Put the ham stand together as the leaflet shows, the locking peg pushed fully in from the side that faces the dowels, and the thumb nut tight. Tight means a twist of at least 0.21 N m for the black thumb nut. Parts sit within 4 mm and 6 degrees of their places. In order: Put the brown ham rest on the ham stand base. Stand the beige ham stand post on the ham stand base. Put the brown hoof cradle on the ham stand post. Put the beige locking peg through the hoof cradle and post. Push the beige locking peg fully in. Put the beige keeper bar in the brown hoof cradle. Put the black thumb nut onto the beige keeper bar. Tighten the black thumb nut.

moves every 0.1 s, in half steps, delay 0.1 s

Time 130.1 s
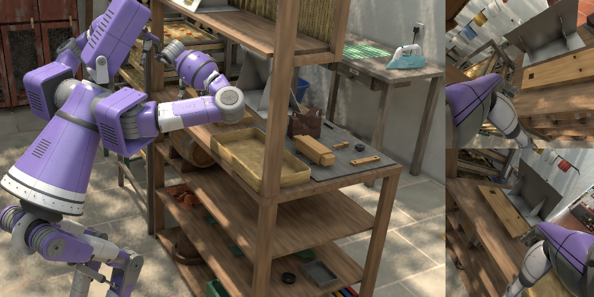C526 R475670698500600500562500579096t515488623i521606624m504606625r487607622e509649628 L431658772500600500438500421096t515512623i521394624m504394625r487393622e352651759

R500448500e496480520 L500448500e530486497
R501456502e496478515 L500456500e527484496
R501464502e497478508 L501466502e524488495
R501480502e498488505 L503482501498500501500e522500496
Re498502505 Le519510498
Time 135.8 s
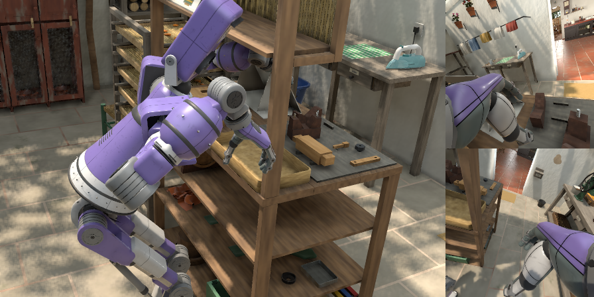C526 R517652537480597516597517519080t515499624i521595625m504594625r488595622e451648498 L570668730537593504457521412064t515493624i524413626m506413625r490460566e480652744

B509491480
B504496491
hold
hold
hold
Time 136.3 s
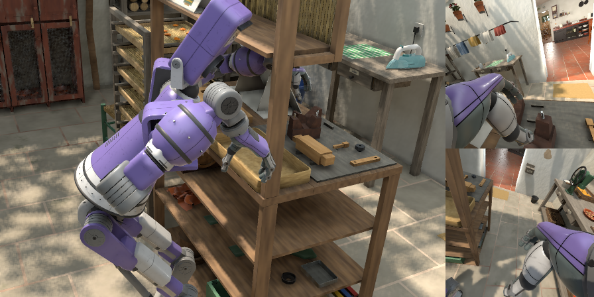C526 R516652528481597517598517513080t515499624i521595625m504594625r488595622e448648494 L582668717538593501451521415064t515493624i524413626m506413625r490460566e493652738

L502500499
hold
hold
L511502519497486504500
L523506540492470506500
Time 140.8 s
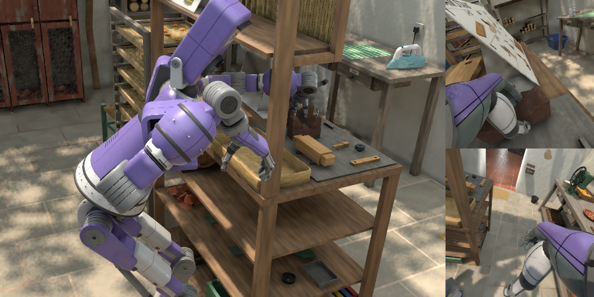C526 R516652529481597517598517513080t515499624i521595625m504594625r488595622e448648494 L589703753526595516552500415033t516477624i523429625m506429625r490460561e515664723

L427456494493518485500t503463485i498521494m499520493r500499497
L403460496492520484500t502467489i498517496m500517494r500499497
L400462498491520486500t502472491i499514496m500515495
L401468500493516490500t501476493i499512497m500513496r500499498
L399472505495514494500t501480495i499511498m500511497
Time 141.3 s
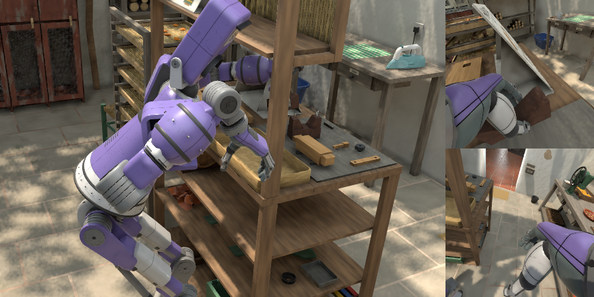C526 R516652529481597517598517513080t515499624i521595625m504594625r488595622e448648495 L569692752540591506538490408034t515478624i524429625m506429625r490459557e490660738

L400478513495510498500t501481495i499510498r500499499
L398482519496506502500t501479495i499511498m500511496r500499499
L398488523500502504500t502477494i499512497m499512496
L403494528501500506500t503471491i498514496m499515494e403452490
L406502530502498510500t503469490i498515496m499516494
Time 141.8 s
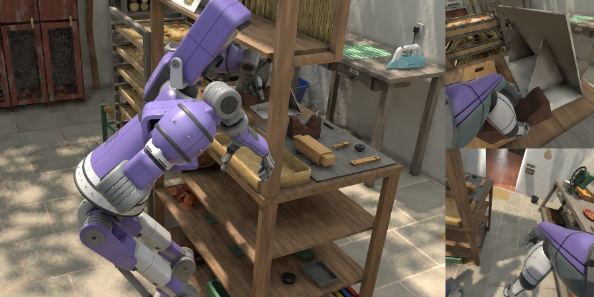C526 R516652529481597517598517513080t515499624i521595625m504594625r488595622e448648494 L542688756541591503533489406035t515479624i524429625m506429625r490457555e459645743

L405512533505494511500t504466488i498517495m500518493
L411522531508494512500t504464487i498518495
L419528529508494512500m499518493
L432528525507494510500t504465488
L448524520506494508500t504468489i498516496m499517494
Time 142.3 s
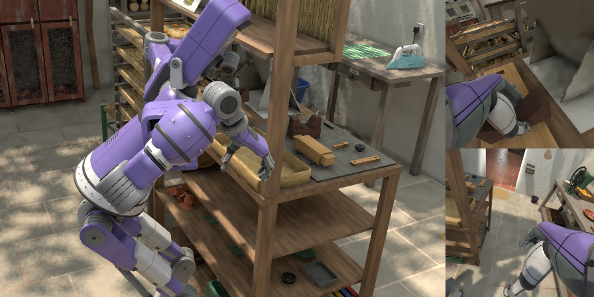C526 R516652529481597517598517513080t515499624i521595625m504594625r488595622e448648494 L518693764532594510538497407034t515478624i524430625m506429625r490457555e439635737

L474512510503496505500t503470491i498515496m500516495
L490504502t503472492i499514497m500515496
Lt503474493i499513497m499514496
Lt502476493i499512497m499513495
L502498499501500502500t502480495i499510498m499511496e502508504
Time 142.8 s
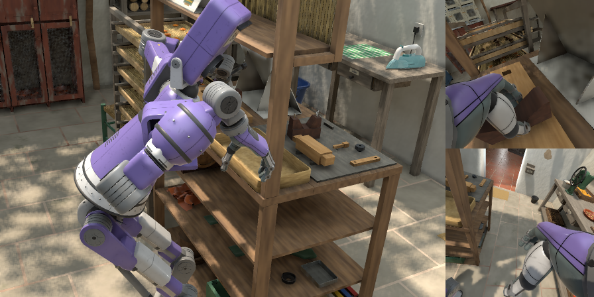C526 R516652529481597517598517513080t515499624i521595625m504594625r488595622e448648494 L512695766528595512540500408034t515479624i524429625m506429626r490457555e435632735

L503500501499500507500t502481496i499509498m500510496
L504502500497500512500t502479495i499511498m500511496
L502506499t502476494i498512497m500512496
L502506499500500504500t502473493i498512497m499513496
L499506498t502473492m499513495
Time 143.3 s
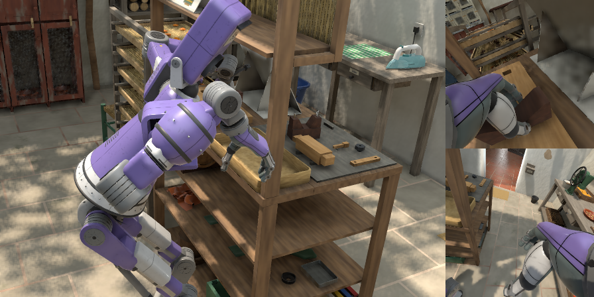C526 R516652529481597517598517513080t515499624i521595625m504594625r488595622e448647495 L513696766523597511540501408035t515479624i524430625m507430626r490457555e438634737

L500506500i499513497
L500510500
L500510500
hold
hold
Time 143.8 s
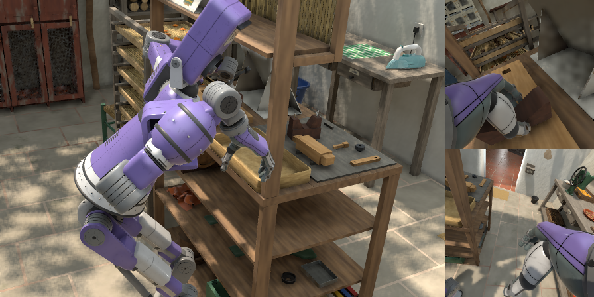C526 R516652529481597517598517513080t515499624i521595625m504594625r488595622e448647495 L513699766522597511540502408034t515479624i524430626m506430626r490457555e439634737

hold
L500508500t502474493
L500518500
L500518500
L500510500t501481496i499509498m500510497
Lt501494499i500503499m500503499
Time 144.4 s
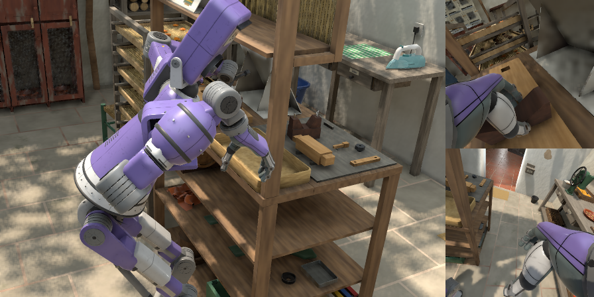C526 R516652529481597517598517513080t515499624i521595625m504594625r488595622e448647495 L513702766522597511540502408034t515479624i524430626m506430626r490457555e440635738

Lt500501500i500499500m500499500
L500498500t500501500i500499500m500499500
Lt500501500i500498500m500498500
Lt500502500i500498500m500498500
Lt500505500i500494500m500494500r500501502
Lt500509500i500490500m500490500r500501505
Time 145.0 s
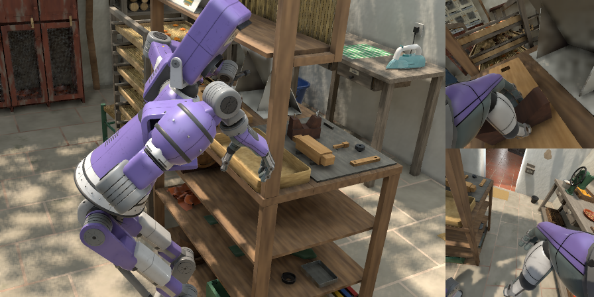C526 R516652529481597517598517513080t515499624i521595625m504594625r488595622e448647495 L513702766522597511540502408040t515482625i524427626m507427626r490457555e440635738

Lt500509500i500489500m500489500r500503506
Lr500502506
Lr500501505
Lt500494500i499503500m500504500r500500504
Lt500495500i499504500r500500503
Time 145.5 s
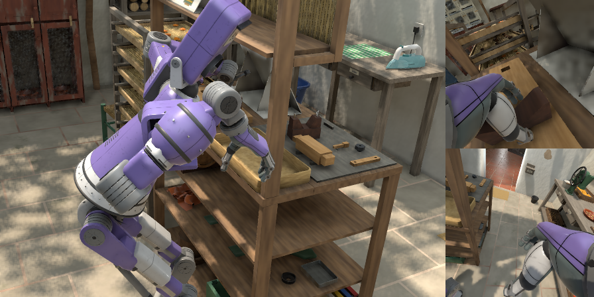C526 R516652529481597517598517513080t515499624i521595625m504594625r488595622e448647495 L513702766522597511540502408062t515492625i524415626m507415626r490460563e440635738

Lt500495500i500504500m500506500
Lt500497500i500505500m500504499
Lt501489498i500505499m500506498r500500499
Lt500499500i500502500m500501500r500499500
L500498500t500500499i500501500m500501500
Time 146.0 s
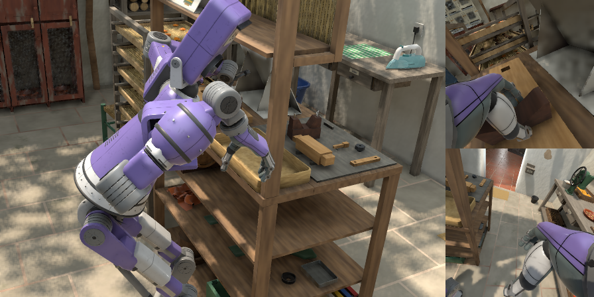C526 R516652529481597517598517513080t515499624i521595625m504594625r488595622e448647495 L513702766522597511540502408046t515484624i524422625m507422625r490460566e440635738

L500486500t500505500i500498500m500498500r500500501
L500468500t500506500i500495500m500495500
L500442500t500508501i500493500m500492500
L503422496499502498500t500502500i500498500m500497500
L518418481499516498500t500505500i500495500m500495500
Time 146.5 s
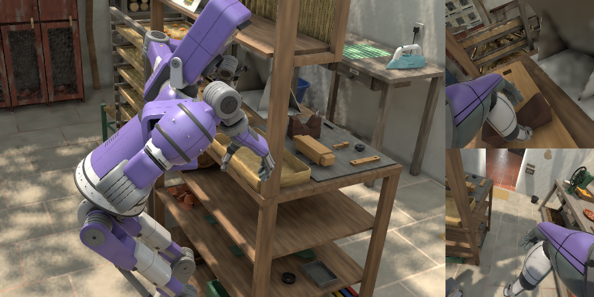C526 R516652529481597517598517513080t515499624i521595625m504594625r488595622e448647495 L513695766522597511540502408055t515488624i524418625m507418625r490460567e438634737

L535428462498530501500t500509500i500491500m500491500e498506501
L552438445497540499500t500511500i500490500m500490500e510514507
L564450437496542497500t500507500e526518512
L568460433496542497500
L573470429496542497500
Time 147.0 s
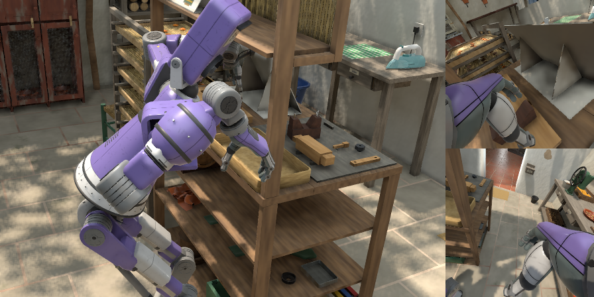C526 R516652529481597517598517513080t515499624i521595625m504594625r488595622e448648494 L523676755525597503514500401077t515499624i524407625m507408625r490460567e440635738

L575478428498542496500
L574482426498540496500
L570486423498538496500
L571490421497536495500
L568496420497534495500
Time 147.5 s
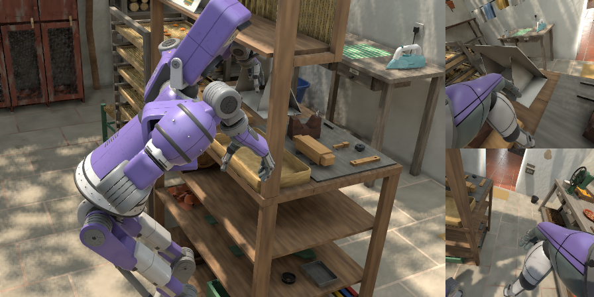C526 R516652529481597517598517513080t515499624i521595625m504594625r488595622e448648494 L543670734527596492476498403078t515500624i524407625m507407625r490460567e457643743

L566498419497534493500
L564500415498534492500e575532496
L561504414498534492500
L562510411498534490500
L560518415496532491500
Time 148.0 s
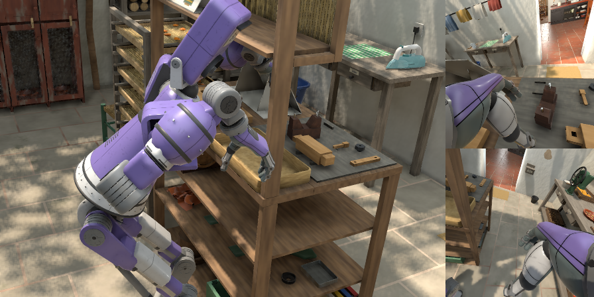C526 R516652529481597517598517513080t515499624i521595625m504594625r488595622e448648494 L561669711528594481446499416078t515500624i524407625m507407625r490460567e479653742

L559526413494532492500
L556530417493532490500
L554540417493532490500
L550546424491530491500
L551554425490530493500
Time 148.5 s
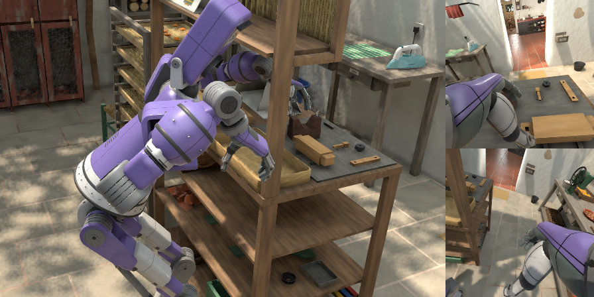C526 R516652529481597517598517513080t515499624i521595625m504594625r488595622e448648494 L577676688528591469424501436078t515500624i524407625m507407625r490460567e494662737

L549556431490528493500e529534478
L542552443491524495500
L531542461492518497500
L515526480
hold
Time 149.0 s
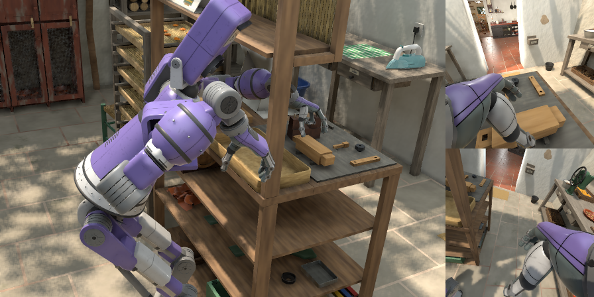C526 R516652529481597517598517513080t515499624i521595625m504594625r488595622e448648494 L588690671522587456410500456078t515500624i524407625m507407625r490460567e502671731

L500500500
L501500502500500500500
hold
hold
L500498500
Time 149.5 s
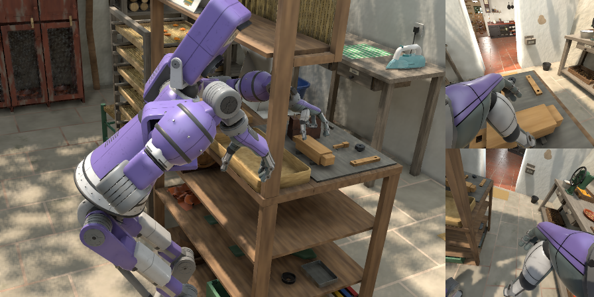C526 R516652529481597517598517513080t515499624i521595625m504594625r488595622e448648494 L589691670522586455410500457078t515500624i524407625m507407625r490460567e502672730

hold
L500510500t500495500i500505500m500505500
L499530503
L499546503500498500500t500495500i500505500m500505500
L500554500t500495500r500500499
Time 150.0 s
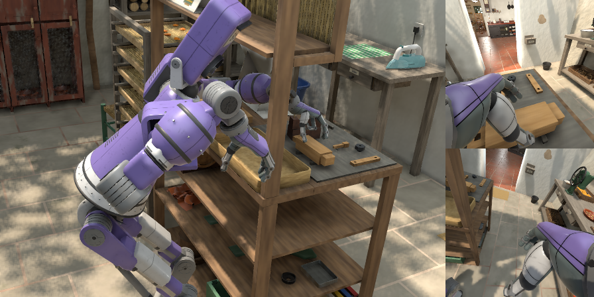C526 R516652529481597517598517513080t515499624i521595625m504594625r488595622e448648494 L589695670522586455410500456070t515496624i524411625m507411625r490460567e501673730

L500548500t501480499i499509500m500509499r500500497
L500534500t500496500i500502500m500502500r500500499
L500520500t501485499i500509500m500509499r500500499
L500518500t501471494i499515498m499514497r500500497
L500518500t503456485i498524496m499522494
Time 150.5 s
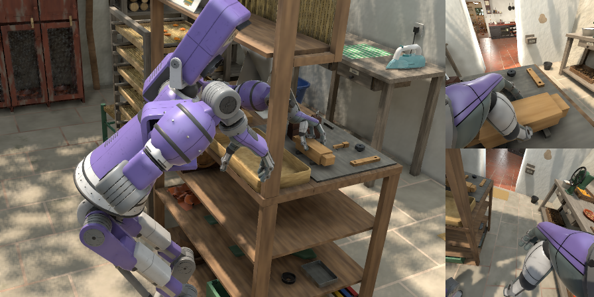C526 R515652528481597517598517513080t515499624i521595625m504594625r488595622e448648494 L589702670523587456410502456052t516486624i523419626m507419625r490460565e500676730

Lt503456485
Lt504453482i498525495m499523494r501500497
Lt503453482
Lt503457485i499523495m500521494
L500514500t501465490i499518497m500517496r500500497
L500506500t500473494i500514498m500512498
L499490498t499481497i499509499m500508499r500499497
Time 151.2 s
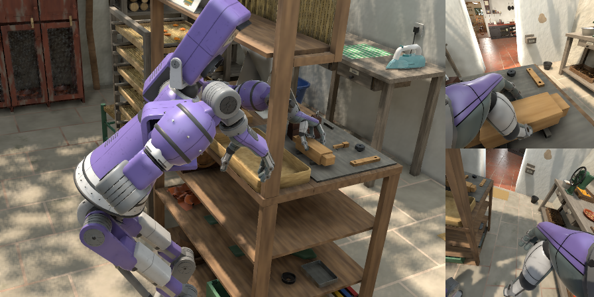C526 R516652529481597517598517513080t515499624i521595625m504594625r488595622e448648495 L589702671523587456410501456049t516485625i524421625m507421625r490459560e500676730

L499470498t499486498i499507499m500506499r500499497
L502440499506500499500t500490498i500505499m500505499e520472500
L504416500522500496500t502488498m500506499r500499498e538460491
L504402509537500494500t503479496i499510499m499510498r500499500
L499396522544500495500t504465491i498516497m499516495
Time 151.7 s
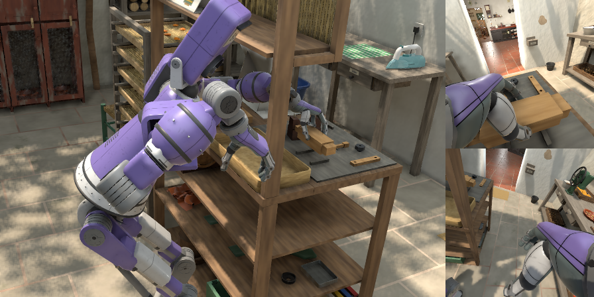C526 R516652529481597517598517513080t515499624i521595625m504594625r488595622e448648494 L590689671524591465410507456051t514486624i524421625m507420625r490458556e504672729

L493400541546500494500t505453483i498523495m499523492
L482410557545500492500t505453483i498524495
L474424572543500493500r500500499
L467438581538500496500t505458486i498522496m499521494
L462452588533500496500t504464489i499519496m499518495e443466538
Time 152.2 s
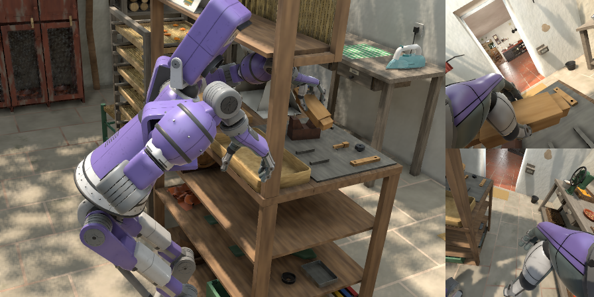C526 R516652529481597517598517513080t515499624i521595625m504594625r488595622e448648494 L586666687529596504411528463049t515484624i523421625m506421625r490457556e508659730

L457462588529500495500t503472494i499515498m500514497e430470539
L453470593527500496500t501479496i500511499m500510498
L452476591524500500500t501484497i500508499m500508498
L450482592522500501500t500487498i500506499m500506498
L447486591521500501500t500486498i499507499
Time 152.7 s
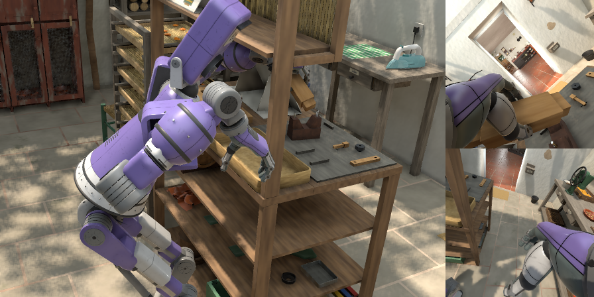C526 R516652529481597517598517513080t515499624i521595625m504594625r488595622e448647495 L574657712531591528412539472050t516486624i524421625m506421625r490457556e488652740

L443490591519498502500t501477496i499511499m500510498
L442490589517498503500t502464491i498517497m499516496r500500501
L440496590518498505500t504454484i498523495m499522493
L438498590516498506500i498522495m499521493e395474492
L437500587516498506500t503457486r500500499e402478484
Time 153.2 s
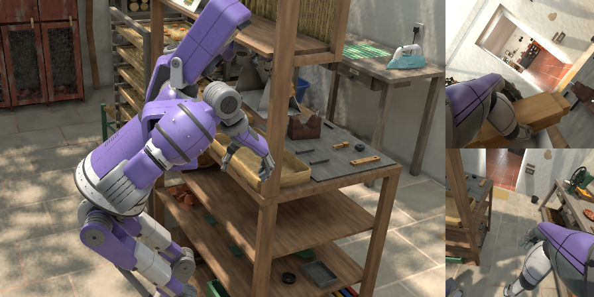C526 R516652529481597517598517513080t515499624i521595625m504594625r488595622e448647495 L558655737528585544411540478049t516485624i523421625m506422625r490457557e460645743

L436500585515498508500t502461488i498520496m499519494e408476479
L433504584516496510500t502466491i499517497m499516496e418476474
L431506585516496510500t501474494i499513498m500512497e427482472
L431508583514496511500t500480497i499510499m500509498r500499500
L432512578513494514500t500485498i499507500m500507499
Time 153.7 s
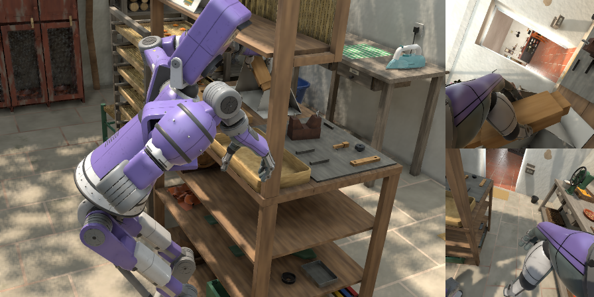C526 R516652529481597517598517513080t515499624i521595625m504594625r488595622e448648494 L540656761520580556408536482049t516485624i524421625m507421625r490457556e435639737

L429514579516492515500t499486498i500506499
L430516577516492515500t500483497i500507499
L427520576515492517500t500475495i499511498m500511497r500501501e462492476
L427524576516490519500t502464491i498517497m499517495
L430526572516490519500t502458487i498521496m499520493
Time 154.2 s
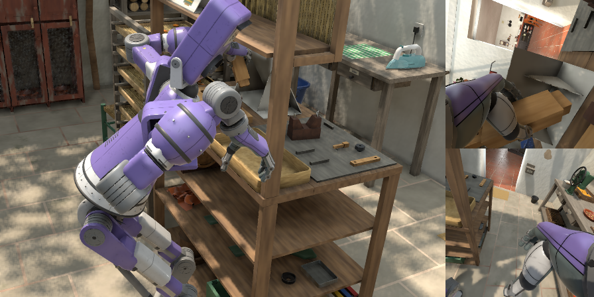C526 R516652529481597517598517513080t515499624i521595625m504594625r488595622e448648495 L520661783504574567405524479050t516486624i524421625m507421626r490457556e423635729

L430532572516488521500
L432536571516488521500t502460487r500499499
L434542571517486523500t502463489i499519496m499518494
L437546569515486524500t501468492i499516498m499516496e502510504
L441550567515486524500t500473494i499514498m500513496
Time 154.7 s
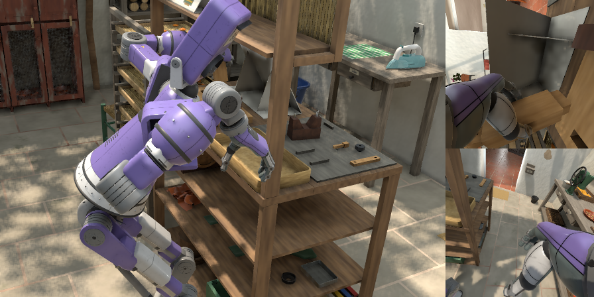C526 R516652529481597517598517513080t515499624i521595625m504594625r488595622e448648495 L500671803482562577405509471049t517485625i524421625m506421625r490456556e419633726

L449548561514486520500t500478496i499511499m500511497
L461542549512488516500t499482497i499509499m500509498
L475528532510492511500t499484498i499508499m499508498
L491512513t499482497i499509499m499509498
Lt500474494i499513498m499512496
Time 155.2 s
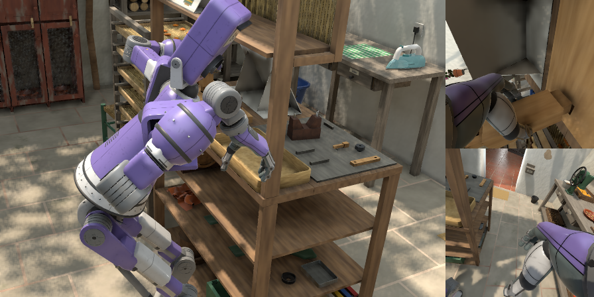C526 R516652529481597517598517513080t515499624i521595625m504594625r488595622e448648494 L488681816466549580408498462050t516486625i524421625m506421626r490456556e422637729

L501498497t501464490i498518497m500517495
Lt502460488i498520496m500519494
L499498498504500503500t502460487m499520493
L501500497513500505500t501462488m499519494
L503502496519500507500t501465490i499518497m499518495
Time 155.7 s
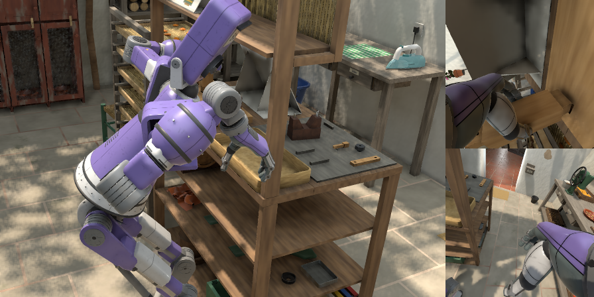C526 R516652529481597517598517513080t515499624i521595625m504594625r488595622e448648494 L488681816465547581408498462049t517485624i523421625m507421625r490456556e422637729

L502502495520502506500t500470493i499516498m500516496
L500500496516502506500t500474494i499514498m500513496
Lt499479496i499511499m499511497
Lt499482497i499510499m499510497
Lt499483497i499509499m499509497
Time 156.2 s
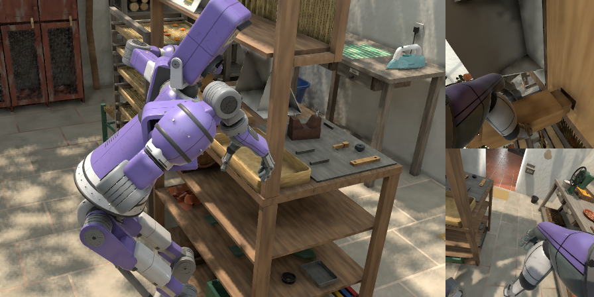C526 R516652529481597517598517513080t515499624i521595625m504594625r488595622e448648494 L488681816464535586407499462050t516485624i524421626m507421625r490456556e421641729

Lt499478496i499511499m500511497
L500500500502500499500t500469493i498515498m499515496
L500502500t501462489i498519496m499519494
L500506500502500499500t502461488i498520496
L500508500
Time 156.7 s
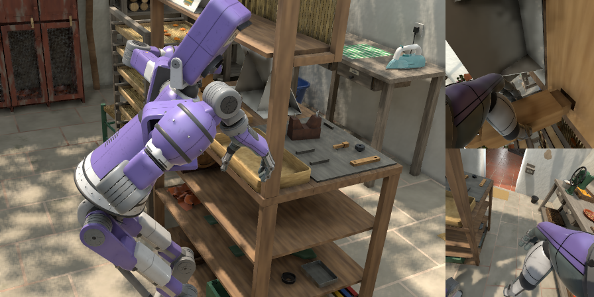C526 R516652529481597517598517513080t515499624i521595625m504594625r488595622e448648494 L488682816465535587407499462049t516485624i523421625m506421625r490456556e421641729

L500508500t501463489i499519496
L500506500t501466491i499518497m499517495
L500506500t500470493i499515498m500515496
L500508500t500474494i499513498m500513496
L500508500t500478496i499511499m500512497
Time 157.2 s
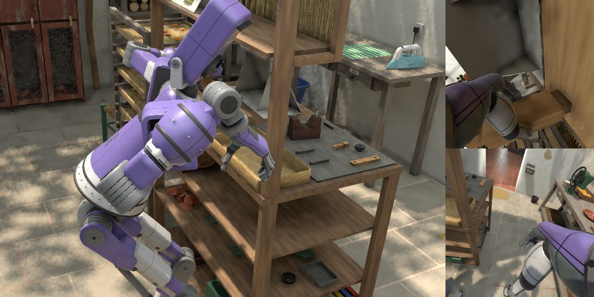C526 R516652529481597517598517513080t515499624i521595625m504594625r488595622e448648494 L488684816465535587407500462049t516485625i524421626m507421625r490456556e421642730

Lt499481497i499510499m499510498
Lt499481497i499509499
Lt500478496i499511499m499511497
Lt501470493i498514498m499514496
L499498498t502464491i498517497m499518495
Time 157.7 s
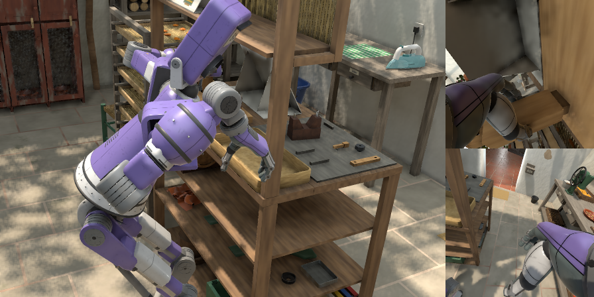C526 R516652529481597517598517513080t515499624i521595625m504594625r488595622e448648494 L488685816465535587407500462050t516486624i524421626m507421625r490456556e422643730

L499500498t502462489i498519496m499519494
L500512500e501512502
L500524500t502464490i498518497m499518494
L500524500t501466491i499517497m499517495
L502514499t501475495i499512499m500513497
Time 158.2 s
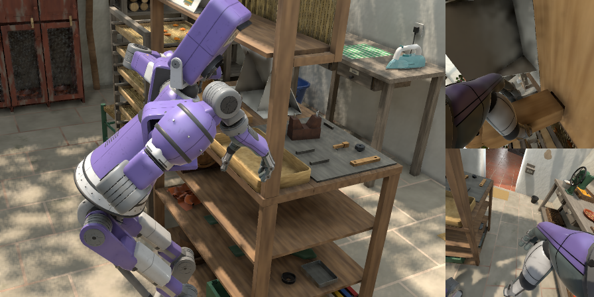C526 R516652529481597517598517513080t515499624i521595625m504594625r488595622e448648494 L488688816465535587407500462049t516485625i523421625m507421625r490456556e422645730

Lt500491499i500504500m500504499
L499500498t500501500i500499500m500499500
Lt500501500i500499500m500499500
Lt500501500i500498500m500499500
Lt500502500i500498500m500498500
L500500500t500506500i500495500m500495500r500501502
